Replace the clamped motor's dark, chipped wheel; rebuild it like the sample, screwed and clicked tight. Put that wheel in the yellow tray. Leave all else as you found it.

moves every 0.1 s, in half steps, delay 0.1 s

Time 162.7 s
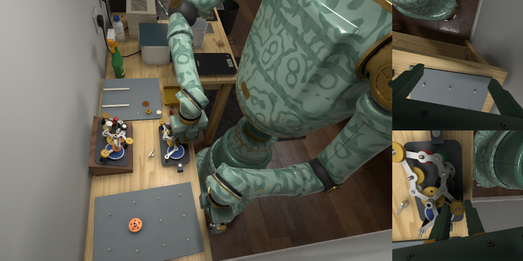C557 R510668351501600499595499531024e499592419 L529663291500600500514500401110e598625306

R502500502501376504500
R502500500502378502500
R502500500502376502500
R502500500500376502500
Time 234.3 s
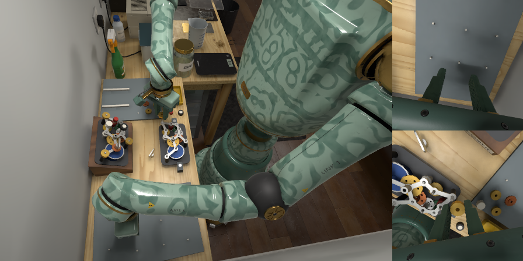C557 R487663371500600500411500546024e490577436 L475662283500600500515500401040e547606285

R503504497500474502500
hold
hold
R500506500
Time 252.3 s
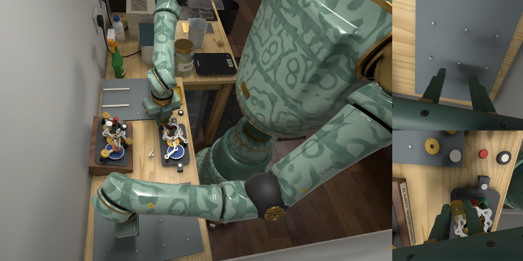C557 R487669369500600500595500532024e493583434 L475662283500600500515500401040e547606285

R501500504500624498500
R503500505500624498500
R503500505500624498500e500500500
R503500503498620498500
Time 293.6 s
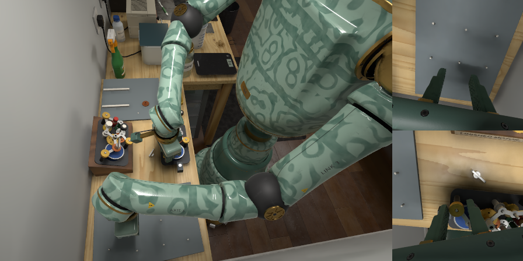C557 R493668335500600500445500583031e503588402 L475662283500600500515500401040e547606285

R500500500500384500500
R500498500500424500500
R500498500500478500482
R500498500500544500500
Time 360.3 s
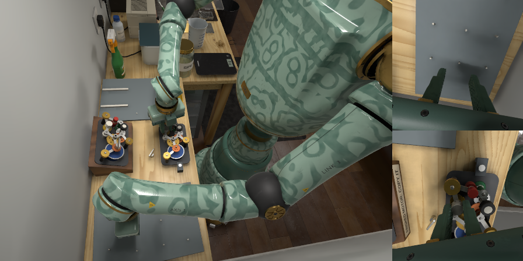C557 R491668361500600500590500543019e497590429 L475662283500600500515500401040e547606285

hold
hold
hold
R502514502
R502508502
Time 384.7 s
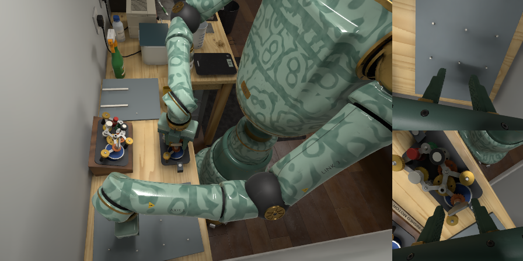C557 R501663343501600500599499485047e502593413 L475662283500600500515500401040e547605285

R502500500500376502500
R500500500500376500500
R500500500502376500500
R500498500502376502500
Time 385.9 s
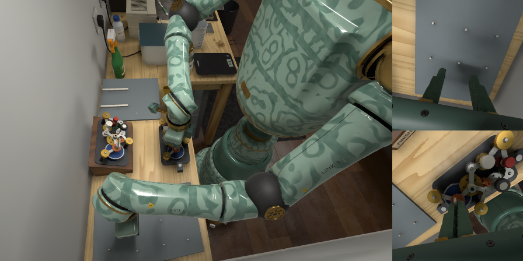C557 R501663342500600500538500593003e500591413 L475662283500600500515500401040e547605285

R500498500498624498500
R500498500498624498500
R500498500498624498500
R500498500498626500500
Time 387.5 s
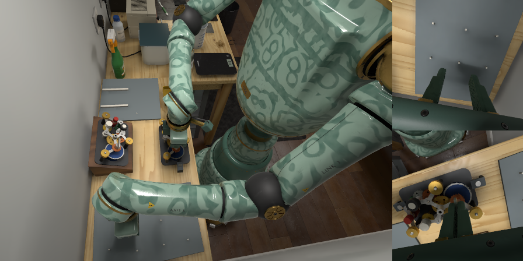C557 R501663342500600500506500400005e503595413 L475662283500600500515500401040e547605285

R502500500500448500526
R502500500500404500500
R500500500500382500500
R500498500500376500500
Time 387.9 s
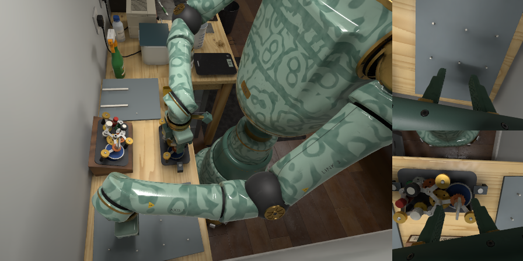C557 R501663343500600500540500408047e503594414 L475662283500600500515500401040e547605285

R500500500502376502500
R502500500502376502500
R502500500502376502500
R502498500500376500500
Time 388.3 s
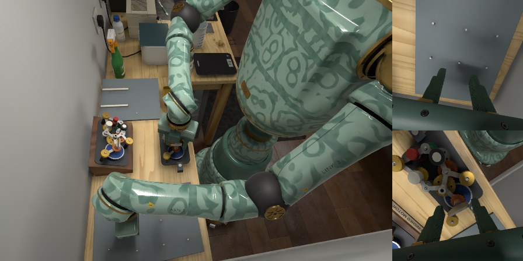C557 R501663343500600500599500485047e502593413 L475662283500600500515500401040e547605285

R500498500500376500500
R500500500502378502500
R502500500502376502500
R502498500502376502500
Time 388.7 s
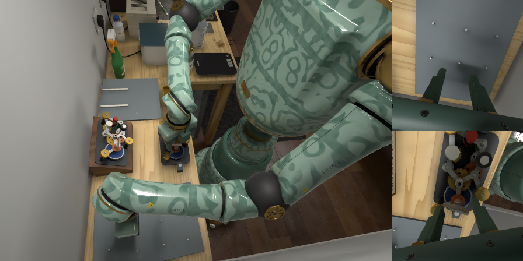C557 R501663343500600500574500567047e501591413 L475662283500600500515500401040e547605285

R500498500500376500500
R500500500500384500500
R500500500500426502500
R502498500500478502460
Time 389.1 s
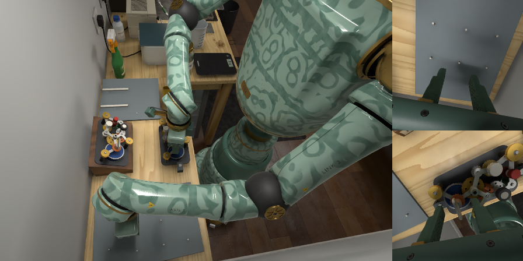C557 R501663343501600500507500600047e500590412 L475662283500600500515500401040e547605285

R500498500500542500460
R500500500500592498462
R500500500498618498500
R502500500498622500500
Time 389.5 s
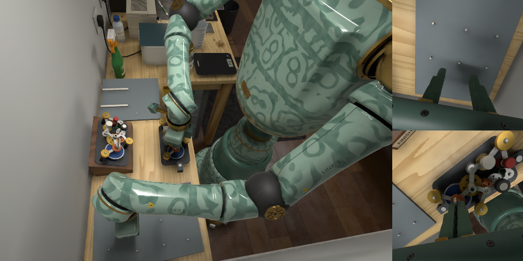C557 R501663342500600501537499593003e500591412 L475662283500600500515500401040e547605285

R500500500498622500500
R500500500498618498500
R500500500498598498500
R500500500498574500500
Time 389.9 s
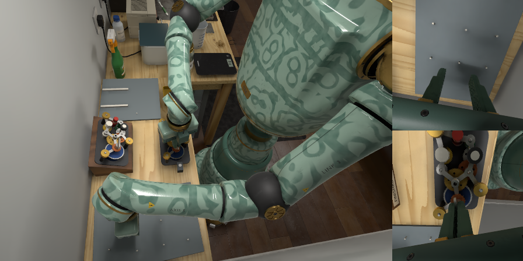C557 R501663343500600501591500542003e501592413 L475662283500600500515500401040e547605285

R500500500498562500500
R500500500498554500500
R500500500498536500500
hold
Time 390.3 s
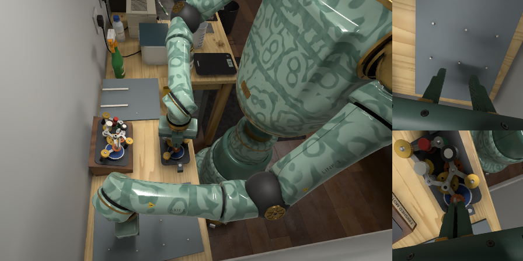C557 R501663343500600501600500493003e502592413 L475662283500600500515500401040e547605285

hold
hold
R500500500498502502517
hold
hold
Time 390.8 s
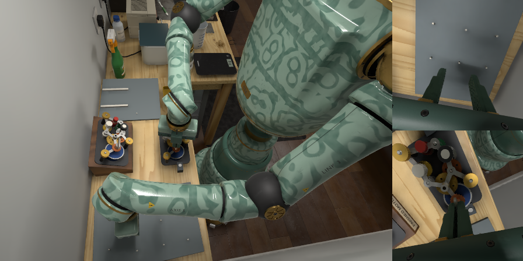C557 R501663343500600501600500490011e502593413 L475662283500600500515500401040e547605285

hold
R498488508
R493466521
R485452542500500500540
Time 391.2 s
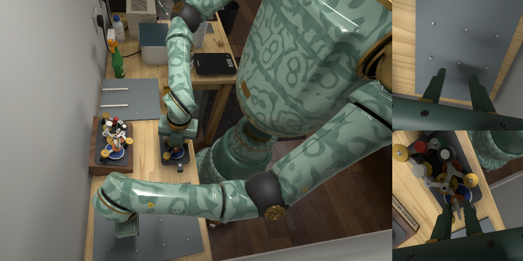C557 R501663343500600500599500489020e501592414 L475662283500600500515500401040e547605285

R476450564500500500540
R470456582500500500540
R469462589500500500520
R466468593
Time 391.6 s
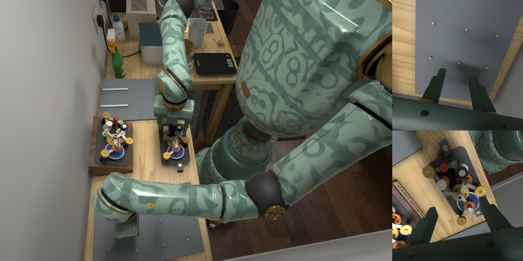C557 R497653355500600499599500489072e496587427 L475662283500600500515500401040e547605285

R465474595
R465478595
R467480597
R469484587
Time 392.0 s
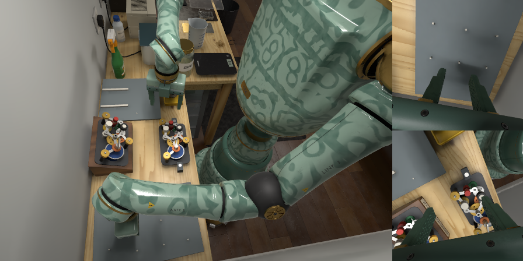C557 R490647374500600499599500489080e494582446 L475662283500600500515500401040e547605285

R475488570
R485492544
R494496519
hold
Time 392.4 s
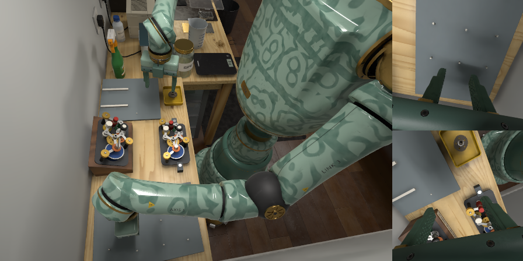C557 R484644389500600499599500489080e496578460 L475662283500600500515500401040e547605285

R500500500502500500500
hold
hold
hold
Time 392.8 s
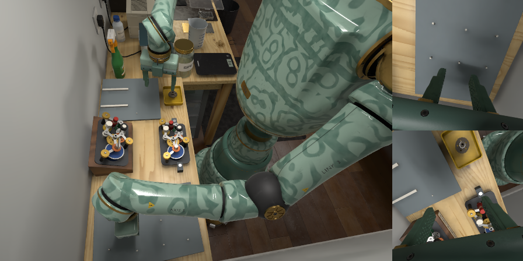C557 R484644389500600500599500489080e496578460 L475662283500600500515500401040e547605285

hold
hold
hold
hold
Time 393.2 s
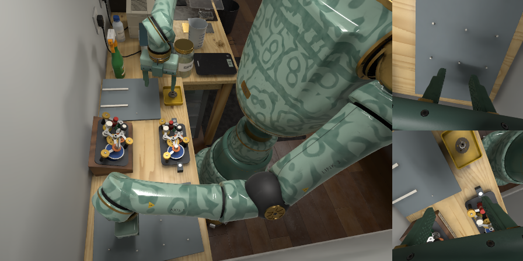C557 R484644389500600500599500489080e496578460 L475662283500600500515500401040e547605285

hold
hold
hold
hold
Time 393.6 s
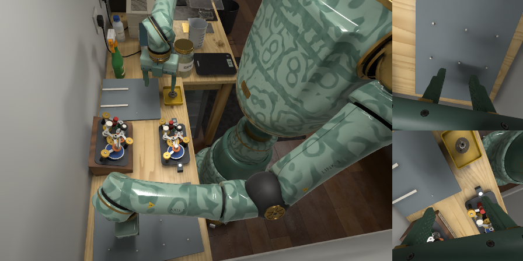C557 R484644389500600500599500489080e496578460 L475662283500600500515500401040e547605285

done
